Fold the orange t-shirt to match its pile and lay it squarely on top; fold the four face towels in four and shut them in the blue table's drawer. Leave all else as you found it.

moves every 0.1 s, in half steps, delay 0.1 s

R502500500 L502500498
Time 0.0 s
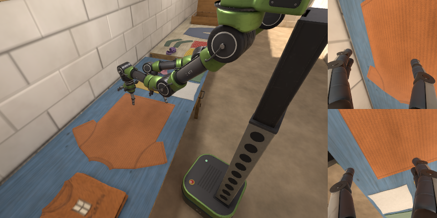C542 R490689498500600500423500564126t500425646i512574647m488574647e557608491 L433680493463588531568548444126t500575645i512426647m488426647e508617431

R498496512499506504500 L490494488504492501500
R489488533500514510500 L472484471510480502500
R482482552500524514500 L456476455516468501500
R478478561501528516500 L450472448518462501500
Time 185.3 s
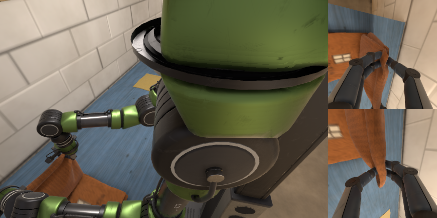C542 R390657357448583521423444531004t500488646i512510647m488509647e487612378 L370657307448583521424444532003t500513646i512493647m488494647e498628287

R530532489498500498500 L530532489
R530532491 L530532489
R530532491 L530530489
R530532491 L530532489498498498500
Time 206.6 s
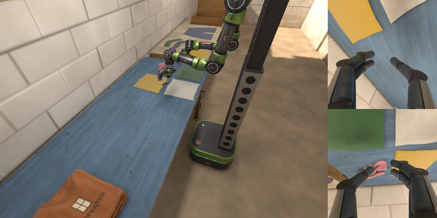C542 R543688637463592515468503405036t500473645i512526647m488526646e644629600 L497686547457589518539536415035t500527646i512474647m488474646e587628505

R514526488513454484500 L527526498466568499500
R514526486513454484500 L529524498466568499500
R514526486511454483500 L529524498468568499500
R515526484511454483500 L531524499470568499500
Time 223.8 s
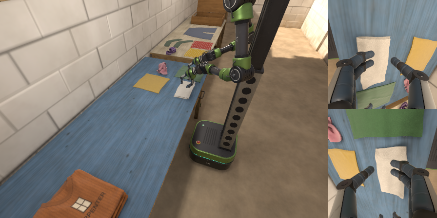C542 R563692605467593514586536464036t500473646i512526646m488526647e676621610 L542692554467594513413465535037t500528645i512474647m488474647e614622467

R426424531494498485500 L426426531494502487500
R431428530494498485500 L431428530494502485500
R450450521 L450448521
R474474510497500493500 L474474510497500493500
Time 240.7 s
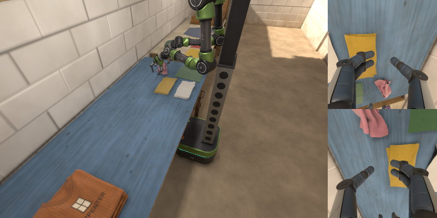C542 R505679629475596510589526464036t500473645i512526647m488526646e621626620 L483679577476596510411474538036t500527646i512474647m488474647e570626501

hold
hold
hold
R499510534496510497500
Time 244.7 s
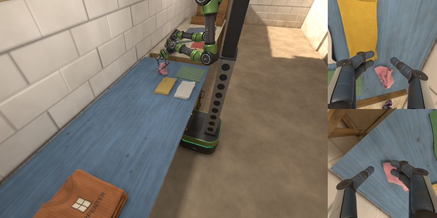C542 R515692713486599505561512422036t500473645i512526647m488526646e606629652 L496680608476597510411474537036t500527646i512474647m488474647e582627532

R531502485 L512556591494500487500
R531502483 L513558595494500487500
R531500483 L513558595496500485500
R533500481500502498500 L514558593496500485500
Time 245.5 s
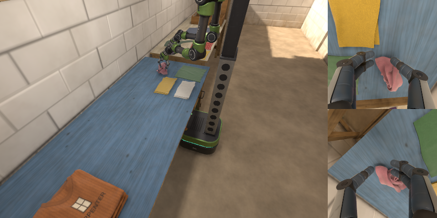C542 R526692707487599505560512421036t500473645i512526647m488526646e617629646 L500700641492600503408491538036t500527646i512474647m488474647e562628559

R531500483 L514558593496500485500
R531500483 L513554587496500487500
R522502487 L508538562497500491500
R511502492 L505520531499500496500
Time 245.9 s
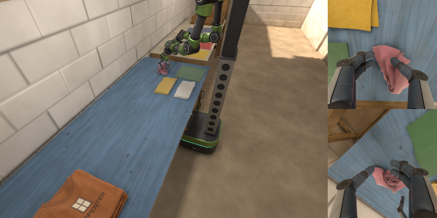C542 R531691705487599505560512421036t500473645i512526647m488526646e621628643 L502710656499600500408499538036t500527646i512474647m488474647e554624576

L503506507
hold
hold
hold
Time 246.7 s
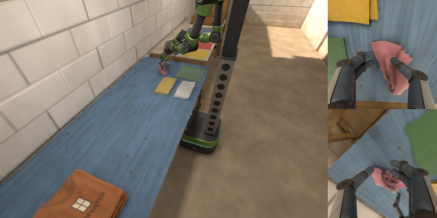C542 R531691704487599505560512421036t500473645i512526647m488526646e622628643 L502713657500600500408500538036t500527646i512474647m488474647e553623579

L498548500
L498548500
L498546498
L500538498
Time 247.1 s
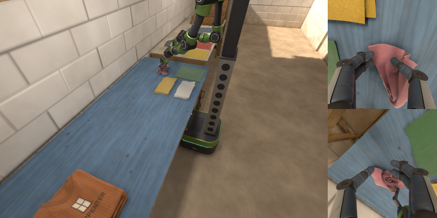C542 R531691705487599505560512421036t500473645i512526647m488526646e622628643 L502721657500600500408500538036t500527646i512474647m488474647e550620584

L500528498
L500520500
L500516500
L502512500
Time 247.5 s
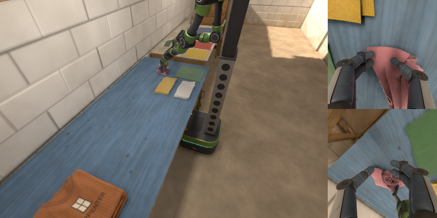C542 R531691704487599505560512421036t500473645i512526647m488526646e622628643 L502725657500600500408500538035t500527646i512474647m488474647e549618587

hold
Lt500501500
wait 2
Lt500496500i500505500m500505500
hold
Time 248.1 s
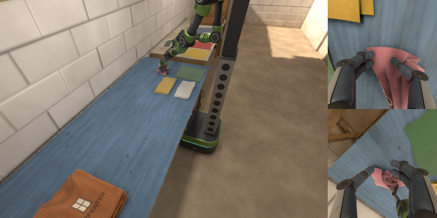C542 R531691704487599505560512421036t500473645i512526647m488526646e622628643 L502725657500600500408500538034t500526645i512475646m488475646e548618588

Lt500496500
Lt500496500i500505500m500505500
Lt500496500
Lt500496500i500504500m500504500
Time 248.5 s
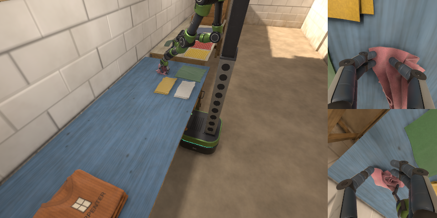C542 R531691704487599505560512421036t500473645i512526647m488526646e622628643 L502725657500600500408500538024t500522645i512481646m488480646e548618588

Lt500496500i500504500m500504500
Lt500496500i500504500m500504500
Lt500496500i500504500m500504500
Lt500496500i500504500m500504500
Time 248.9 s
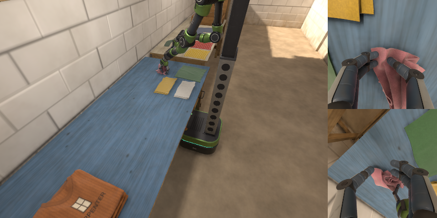C542 R531691704487599505560512421036t500473645i512526647m488526646e622628643 L502725657500600500408500538016t500518645i512485646m488484646e548618588

Lt500496501i500504501m500504501
Lt500496501i500504501m500504501
Lt500496500i500504500m500504500
Lt500494500i500505500m500506500
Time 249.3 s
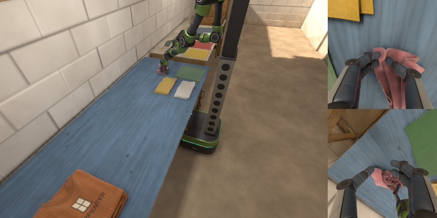C542 R531691704487599505560512421036t500473645i512526647m488526646e622628643 L502725657500600500408500538009t500514646i512489647m488488647e548618588

Lt500494500i500505500m500506500
Lt500499500i500505500m500506500
Li500507499m500507499
Li500502499m500508499
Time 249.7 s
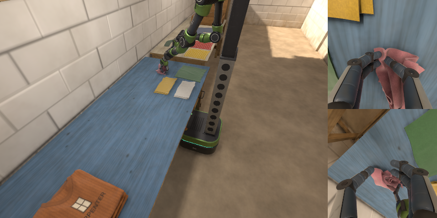C542 R531691704487599505560512421036t500473645i512526647m488526646e622628643 L502725657500600500408500538005t500513646i512491648m488491648e548618588

Lt500495498i500503498m500504498
Lt500490497i500506497m500506497
Lt500487495i500509497m500508496
L501508494t500487495i500510496m500509496
hold
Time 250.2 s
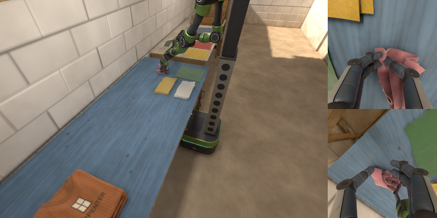C542 R531691704487599505560512421036t500473645i512526647m488526646e622628643 L502725657500600500408500539001t500510645i512492647m488493647e548618588

hold
L501490494
L501474492
L501458492
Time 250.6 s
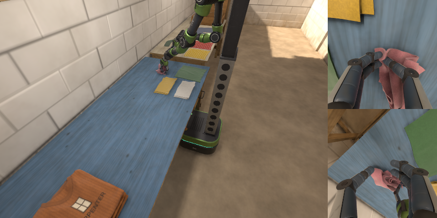C542 R531692705487599505560512421036t500473645i512526647m488526646e622628643 L502723657500600500408500538000t500509645i512492647m488493647e549619585

L502452490
L502454476
L498462459
L496466447
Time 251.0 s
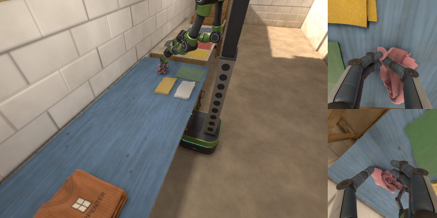C542 R531691705487599505560512421036t500473645i512526647m488526646e622628643 L502715653500600500408500538000t500509645i512492647m488493647e553624576

L495468443
L495466443
L495468443
L495468443
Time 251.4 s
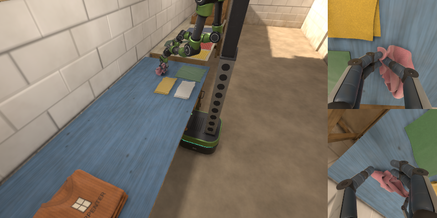C542 R531691704487599505560512421036t500473645i512526647m488526646e622628643 L501709644500600500408500538000t500509645i512492647m488493647e558627565

L495468443
L495468443
L494470446
L496480461
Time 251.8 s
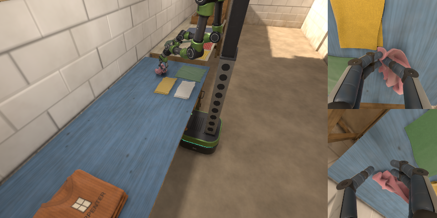C542 R531691704487599505560512421036t500473645i512526647m488526646e622628643 L499703634500600500408500538000t500509645i512492647m488493647e562629557

hold
hold
hold
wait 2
R495508491499496496500 L490488500
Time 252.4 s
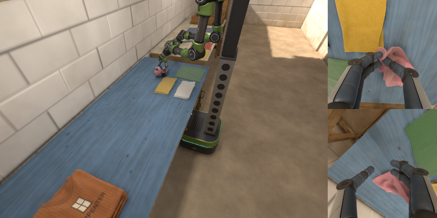C542 R531691705487599505560512421036t500473645i512526647m488526646e622628643 L499702631500600500408500538000t500509645i512492647m488493647e563629555

R489514482497492491500 L478476501
R482518475498490490500 L467466501
R480518473496490489500 L465468501
R480518471496490489500 L465466501
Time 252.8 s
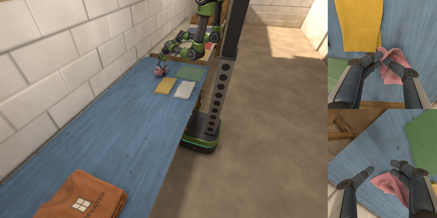C542 R529693702492600504564508424036t500473645i512526647m488526646e619629645 L495698632500600500408500538000t500509645i512492647m488493647e562629556

R480518471496488489500 L465466501
R480518473496488489500 L465464501
R480518473496488489500 L465466501
R480518473496488487500 L465466501
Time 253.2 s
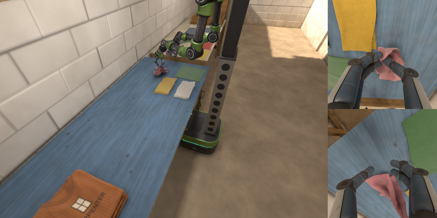C542 R525697697498600501569502428036t500473645i512526647m488526646e615629648 L489691632500600500408500538000t500509645i512492647m488493647e559628559

R480518473496488489500 L465466501
R482518473494488489500 L464464500
R482516473496490489500 L467468501
R489512480 L478476501
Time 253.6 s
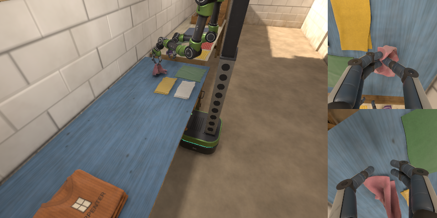C542 R522699692505600498574495433036t500473645i512526647m488526646e610629650 L483685632500600500408500538000t500509645i512492647m488493647e556627561

R494506489499496496500
hold
hold
hold
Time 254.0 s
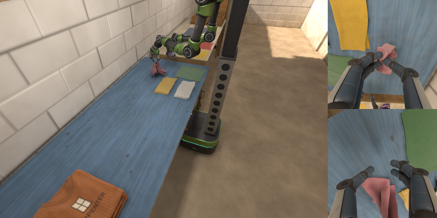C542 R521700690508600497576492435036t500473645i512526647m488526646e609629650 L480683632500600500408500538000t500509645i512492647m488493647e555627562

hold
hold
hold
R502500500
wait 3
R496508475502500502500 L500502498507498497500
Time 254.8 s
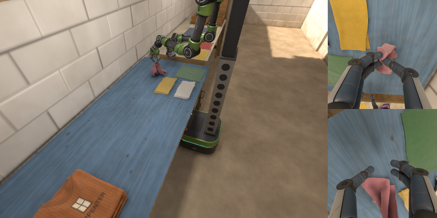C542 R521700690508600497576492435036t500473645i512526647m488526646e609629650 L480683632500600500408500538000t500509645i512492647m488493647e555627562

R492514450501498504500t500504499i500497499m500497499 L497506495515496494500
R487518429503496507500t500502500i500498500m500498500 L493508495520496491500
R485518425503496509500t500504499i500497499m500497499 L493508493522496489500
R485518425503498509500t500500501i500500501m500500501 L493508495522496489500
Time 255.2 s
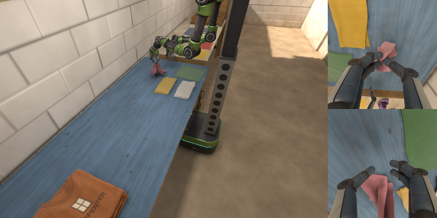C542 R519703681505600499577495436031t500475645i512524646m488524646e611629650 L480684632505599510407501537000t500509645i512492647m488493647e555628560

R485520427503498509500 L493508495522496491500
R485520427501496506500 L493508495522496491500
R487520427501496506500 L493508495522496491500
R485518427501496506500 L493508493522496491500
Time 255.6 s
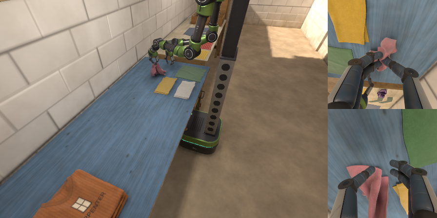C542 R516706668501600500578499438032t500475646i512525647m488524647e612629650 L478685632510597523406502534000t500509645i512492647m488493647e556628558

R485520427503498507500 L493508493522496491500
R485520427503496509500 L493508493522496491500
R485520427503496509500 L493510495522496489500
R485518427501496508500 L493510495522496489500
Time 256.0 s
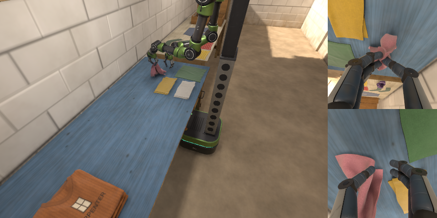C542 R513709656497600502579504439032t500475646i512524647m488524647e611629650 L477686631515593535405503533000t500509645i512493647m488493647e556628556

R487518431501498506500 L493508495520496491500
R491512452501498504500 L494506497
L498504498507498497500
hold
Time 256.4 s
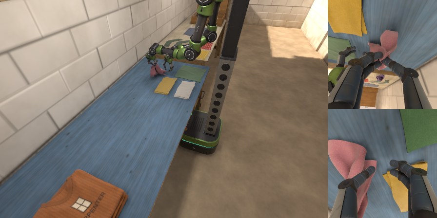C542 R511711646494600504580507440032t500475646i512524647m488524647e608629650 L476687630518588543405504531000t500509645i512493647m488493647e555628556

hold
hold
hold
R488522502496508497500
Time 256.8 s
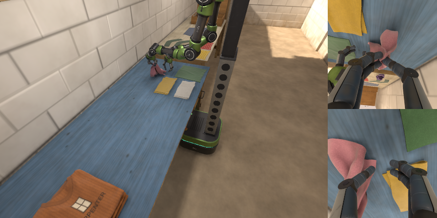C542 R511711646494600503580507440032t500475646i512524647m488524647e608629650 L476687630518588544405504531000t500509645i512493647m488493647e555628556

R473540504495518493500
R463556506493524491500
R460554508493524491500
R462542510497518493500
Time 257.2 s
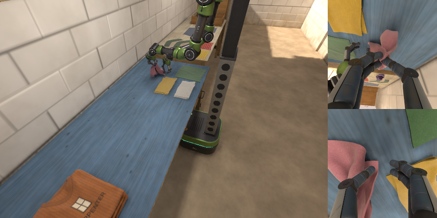C542 R505719647498600500573501431032t500475646i512524647m488524647e597628648 L476687630518588544405504531000t500509645i512493647m488493647e555628556

R463526514
R463516516500506500500
R465514517
R476514510500502500500
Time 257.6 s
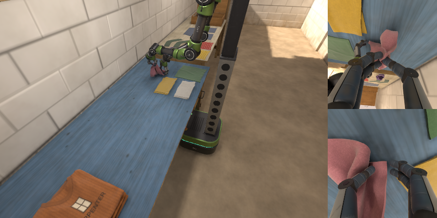C542 R499723650500600499569500428032t500475646i512524647m488524647e586626647 L476687630518588544405504531000t500509645i512493647m488493647e555628556

R487514506
R496514501
R500512500
hold
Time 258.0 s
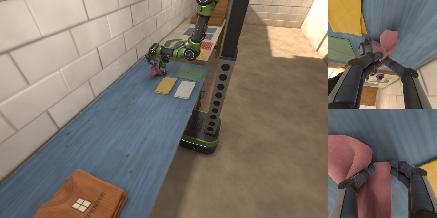C542 R497725651500600500569500427032t500475646i512524647m488524647e582625647 L476687630518588544405504531000t500509645i512493647m488493647e555628556

Rt500499500
hold
R502506500
Rt500499500
hold
Rt500504500i500495500m500495500
Ri500494499m500494499
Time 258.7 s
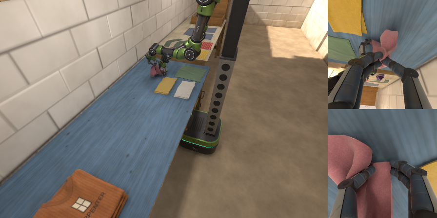C542 R497725651500600500569500427032t500476645i512524647m488524647e582625647 L476687630518588544405504531000t500509645i512493647m488493647e555628556

Rt500504500i500494499
Rt500504500i500494500m500494500
Rt500504500
Rt500504500i500495500m500496500
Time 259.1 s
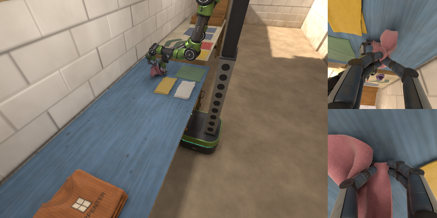C542 R496725651500600500569500427021t500480645i512517647m488518647e582625647 L476687630518588544405504531000t500509645i512493647m488493647e555628556

Rt500504500i500494500m500495500
Rt500504500m500495500
Rt500504500i500495500m500495500
Rt500504501i500494500m500494500
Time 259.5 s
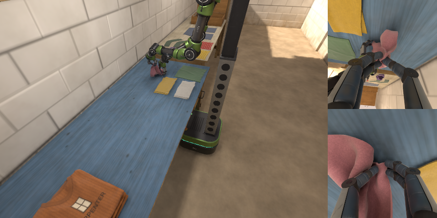C542 R496725651500600500569500427012t500483645i512513647m488513647e582625647 L476687630518588544405504531000t500509645i512493647m488493647e555628556

Rt500499500i500493499m500494500
Rt500498500i500494499m500494500
Ri500494500m500494500
Ri500494500m500494500
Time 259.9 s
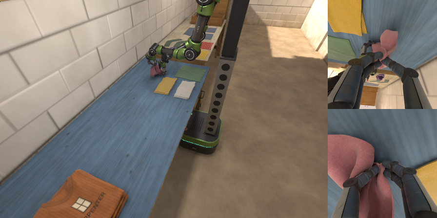C542 R497725651500600500569500427005t500484645i512507647m488506647e582625647 L476687630518588544405504531000t500509645i512493647m488493647e555628556

Ri500494500m500494500
Rt500503499i500496498m500496498
Rt500508498i500493496m500493496
Rt500512496i500491495m500491495
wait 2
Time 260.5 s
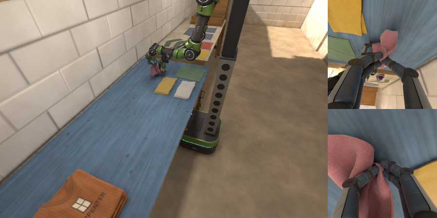C542 R496725651500600500569500427000t500485645i512503647m488502647e582625647 L476687630518588544405504531000t500509645i512493647m488493647e555628556

R504504499
R504492501 L500496498498500502500
R505472507500498500500 L499488492495502503500
R504450513500496500500 L498480488491502505500
R504438515500494500500 L498478486489504504500
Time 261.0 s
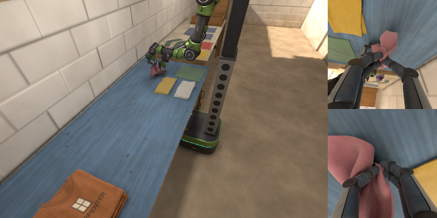C542 R497721652500600500569500428000t500485645i512503647m488502647e585626647 L475685629517589541405504531000t500509645i512493647m488493647e556628555

R501432516500492500500 L498474486489502506500
R501428520502488502500 L499472484488502510500
R498424524501486504500 L499470482488502512500
R498422524503484505500 L501470480486502512500
